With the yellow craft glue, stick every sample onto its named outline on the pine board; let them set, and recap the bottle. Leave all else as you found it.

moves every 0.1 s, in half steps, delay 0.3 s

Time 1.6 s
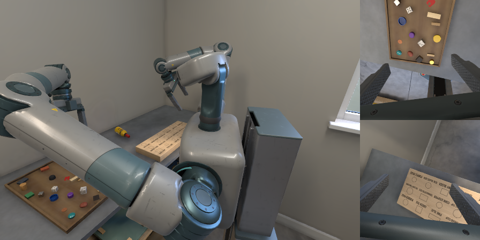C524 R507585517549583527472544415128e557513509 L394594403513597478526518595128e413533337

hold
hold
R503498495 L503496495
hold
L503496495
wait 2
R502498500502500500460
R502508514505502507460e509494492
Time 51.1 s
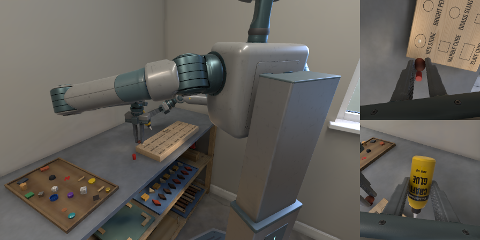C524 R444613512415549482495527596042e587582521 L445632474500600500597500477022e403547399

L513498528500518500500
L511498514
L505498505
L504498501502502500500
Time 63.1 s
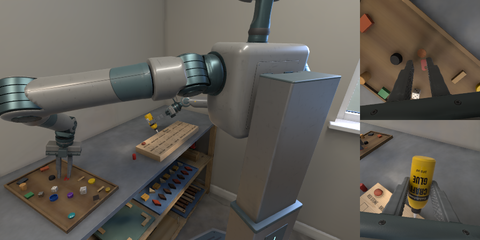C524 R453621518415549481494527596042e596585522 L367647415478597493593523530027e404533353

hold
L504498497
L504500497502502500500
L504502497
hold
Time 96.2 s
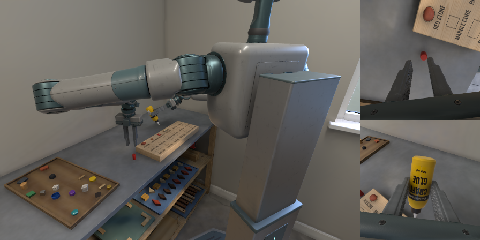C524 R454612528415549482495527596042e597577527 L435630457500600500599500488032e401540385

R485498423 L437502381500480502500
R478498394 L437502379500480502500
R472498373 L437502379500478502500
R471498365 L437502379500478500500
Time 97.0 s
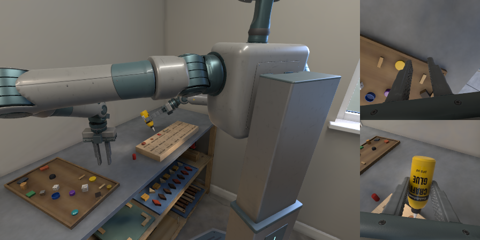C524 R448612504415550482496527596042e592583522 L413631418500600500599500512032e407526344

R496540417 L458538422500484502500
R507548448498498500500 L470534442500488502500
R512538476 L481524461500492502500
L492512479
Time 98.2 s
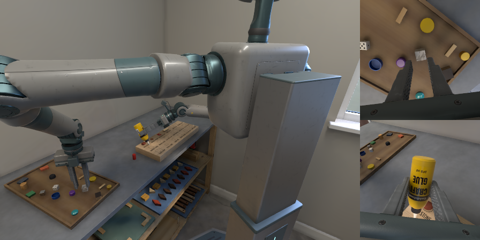C524 R445621479415549481495527596042e586598507 L400640394500600500596500528032e414519330

hold
L503496504
hold
hold
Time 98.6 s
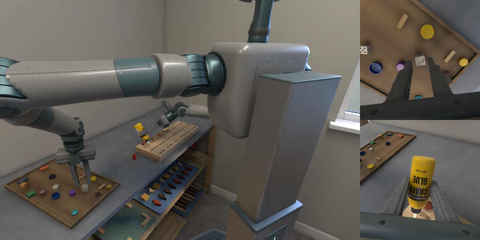C524 R445621480415549481495527596042e586598507 L399640398500600500595500531032e413520332

hold
R506502497 L502512500500498500500
R508506497 L502526500
R509510494 L504534497
R511510494 L504532499500498500500
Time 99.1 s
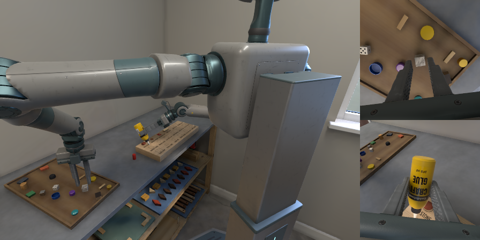C524 R445621479415549481495527596042e586598507 L400640398500600500595500531032e413520332

R511508494 L504528499
R511508496 L502524500
L502516498
hold
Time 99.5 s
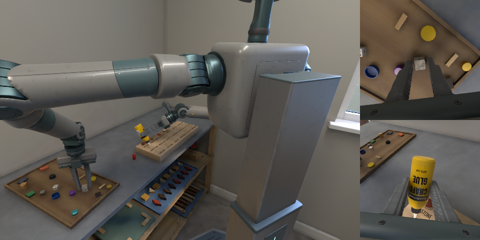C524 R446623479415549481495527596042e587599506 L400646398500600500595500532032e412522334

hold
hold
hold
L504498501500500500486
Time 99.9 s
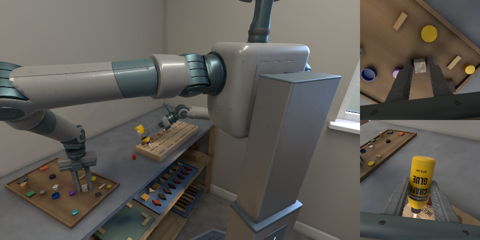C524 R447624479415549481495527596042e588599506 L399648398500600500595500533032e411523336

hold
hold
L502498500
R500486500 L502482500500500500495
R494462503 L502454500
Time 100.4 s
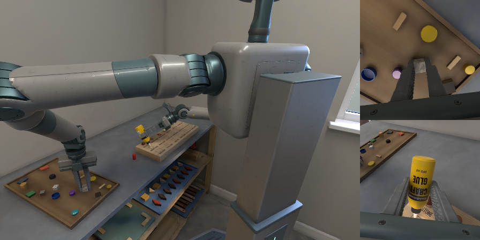C524 R447624479415549481495527596042e588599506 L400649398500600500595500533021e411523336

R494438515 L509422507500502500500
R504422534e493460540 L519400519500506500500
R526432558e517454554 L540406542500514500500
R547456583e547452561 L561432573500524500500
R560480593e565456558 L577464595498532500500
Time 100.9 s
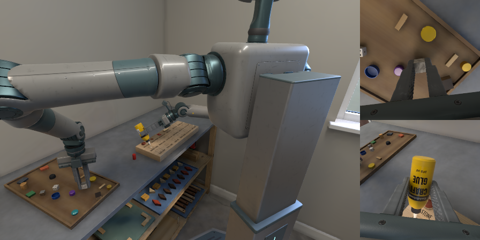C524 R446620479415549482495527596042e587598507 L400643398500600500595500532021e412521334

R562492591e568460551 L585486607500536500500
R553496576e558468541 L588498611500538500500
R542496556e543474529 L589502609500538500500
R530496535e530482519 L591502608500536500500
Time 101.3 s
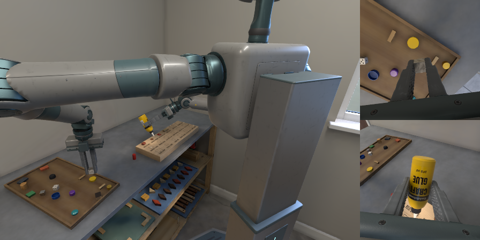C524 R452612491415549482495527596042e593591516 L408631408500600500598500521021e411521334

Re516490510 L591502608502536500500
R509498507 L592502610502536498500
L590502613502538498500
L590502613500538500500e484546647
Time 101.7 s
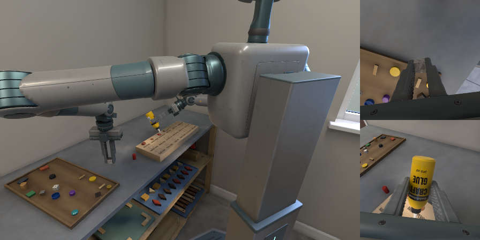C524 R459612502415549481495527596042e601586522 L422631426500600499600500500021e405529351

L590504611500538500500
L592502610502536500500
L592502610502536500500
L587502607502534500500
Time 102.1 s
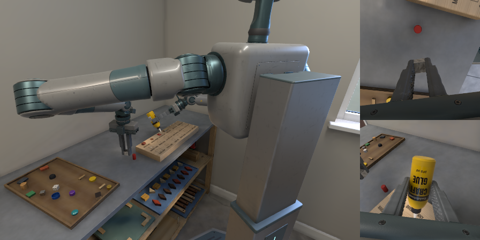C524 R460612503415549481495527596042e602586522 L437632444501600499598499479021e401538372

L582502600502534500500
L569502584500528500500
L555500564500522500500
L538498542500514500500
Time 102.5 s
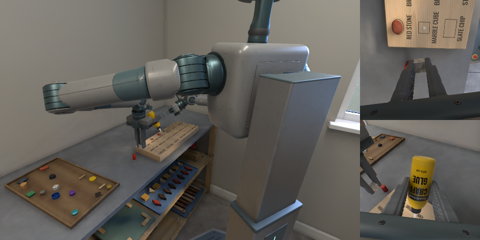C524 R460612503415549481495527596042e602586522 L451633463500600500591499459021e402545396

L522498521
hold
hold
hold
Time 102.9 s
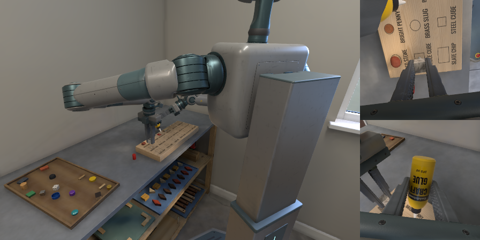C524 R460612503415549481495527596042e602586522 L461633475500600499585499447021e406548412

hold
L499514496500500502500e500502502
L494530491e502508498
L494536489
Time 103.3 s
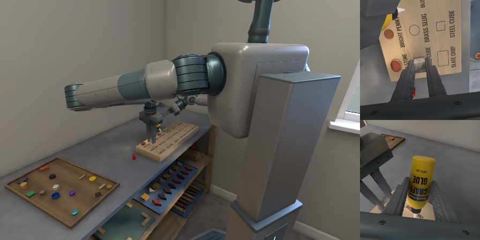C524 R460612503415549481495527596042e602586522 L462633476501600500584499446021e407549413

L495532493
L499524496
L502520498
L502512498
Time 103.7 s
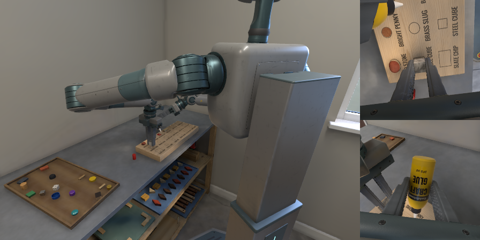C524 R460612503415549481495527596042e602586522 L461638475500600500584500446021e407549413

hold
hold
L502500498500500502525
hold
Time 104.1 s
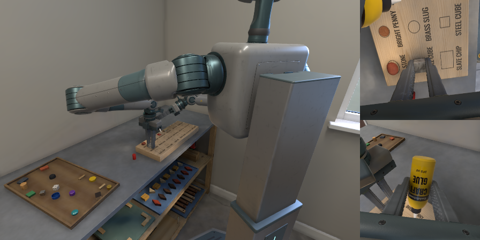C524 R460612503415549481495527596042e602586522 L460641474500600500584500446021e407551412

hold
L504498499
L504494499
L504470499
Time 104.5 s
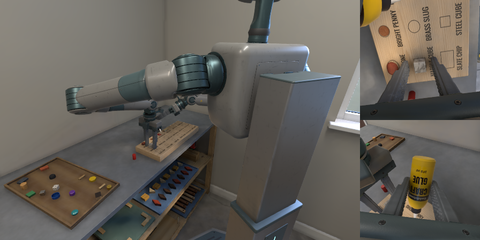C524 R460612503415549481495527596042e602586522 L460641474499600500584500446046e407551412

L497442496500502500500
L473424484500508500500
L442426469500514502500
L409450453498522502500
L389474442498526502500
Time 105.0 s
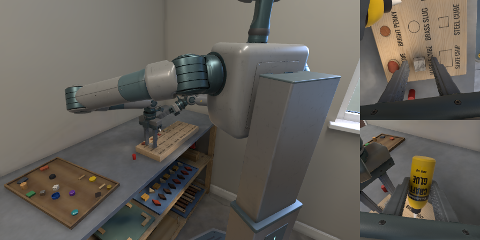C524 R460612503415549481495527596042e602586522 L460638474499600500584500446046e407550412

L378492435498530502500e480458394
L374498436499530504500
L374500436499530504500
L374500436499530504500
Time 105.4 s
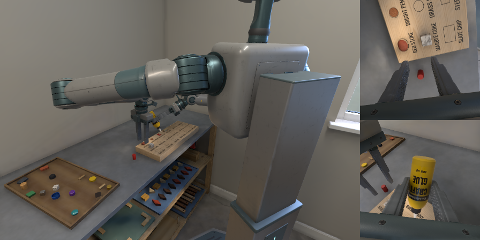C524 R460612503415549481495527596042e602586522 L448629468498600500578501437046e402542400

L373500434499530504500
L371500434499530504500
L371500434499530504500
L371500434499530504500
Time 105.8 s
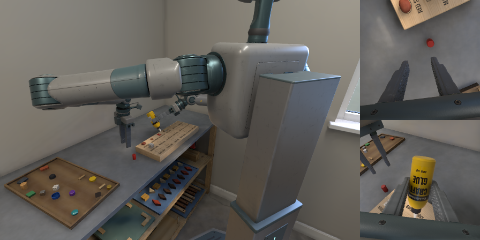C524 R460612503415549481495527596042e602586522 L426629458497600499566502425046e400536382

L373500434497532505500
L374500436499532506500
L374500436499532506500
L373500434499530506500
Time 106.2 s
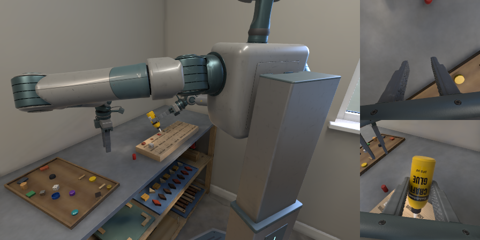C524 R460612503415549481495527596042e602586522 L405629448495600499552502415046e401533368

L373500434499530504500
R503498495 L373500434499530504500e503492483
R500498476 L374498436499530504500e499492496
R494498450 L372498436499530506500
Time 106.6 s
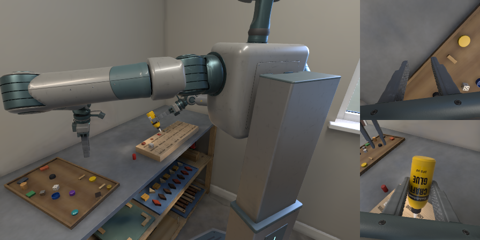C524 R460612503415549481495527596042e602586522 L383630438493600500536502407046e402530360

R488500419 L372498436499530506500
R485500397500502502500 L373500434499532506500
R484502383e460556442 L376508436499532504500
R484504383 L378516437499532504500
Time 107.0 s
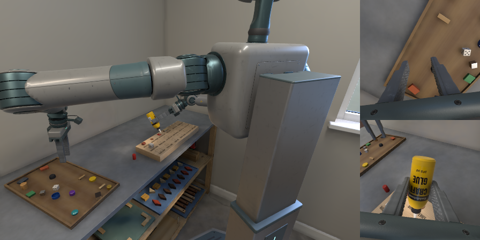C524 R459612500415549481495527596042e601587521 L362630427492600500520502402046e403529357

R493520400 L387530444499530506500
R503538424 L401538452497528507500
R510546454 L425538462497522507500
R514542475 L447532472499516504500
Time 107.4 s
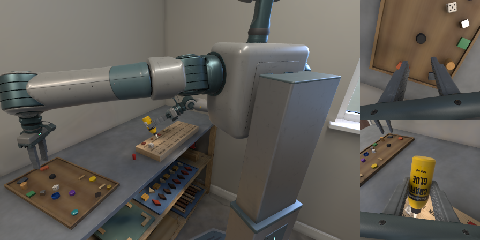C524 R456613482415549482495527596042e596596512 L340632417490600501502502400046e402531360

R510526488 L471518485
hold
hold
hold
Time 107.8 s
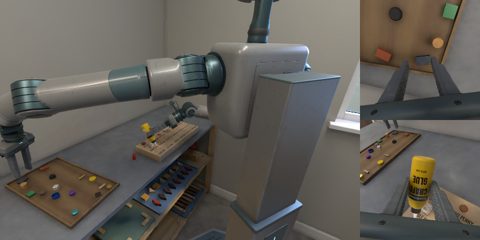C524 R456619472415549482496527596042e596603504 L326638410488599502488501401046e401537368

R504498499 L504498499
hold
hold
hold
R504498501
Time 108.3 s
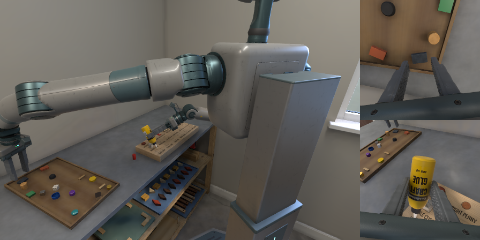C524 R457621472415549482495527596042e596604503 L324640409488599502487501401046e401538370

hold
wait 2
R506500497 L502510500498502500500
R507504495 L502522500498504500500
R509508494 L502530502
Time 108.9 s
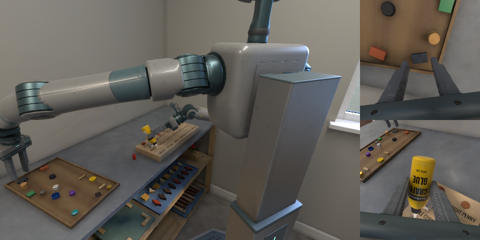C524 R457621472415549482495527596042e597604504 L324640409488599502487501401046e401538370

R511510494500498500500 L502530500
R511508494 L504528499
R511508494 L504524499
hold
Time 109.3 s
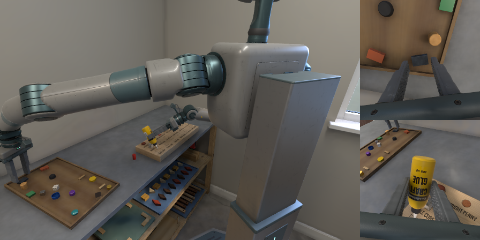C524 R458622472415549482495527596042e597604503 L323644410488599502485500401046e401540373

hold
hold
L504498499
hold
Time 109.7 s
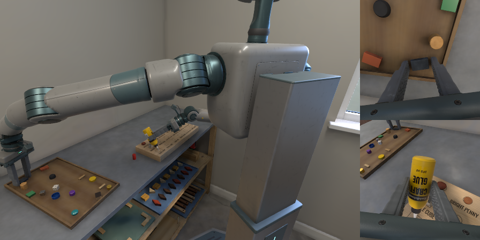C524 R459624471415549481495527596042e599605503 L323648409488599502485500401046e402543375

hold
L504496499500500500485
hold
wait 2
R498482500 L504480499
